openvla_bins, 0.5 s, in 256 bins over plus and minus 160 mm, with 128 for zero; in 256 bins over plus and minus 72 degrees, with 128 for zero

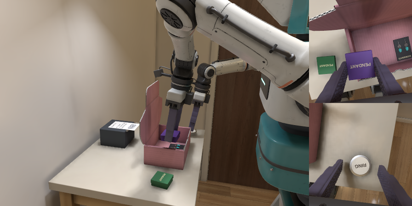R 175 102 1102, -19 93 31, 24 -26 93, 76. L 57 106 803, -15 93 34, 34 -27 90, 54. Base. Camera 1258, 2 -96 -27

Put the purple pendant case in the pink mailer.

128 128 128 128 128 128 152 138 128 159 126 119 128 100 128 128 128
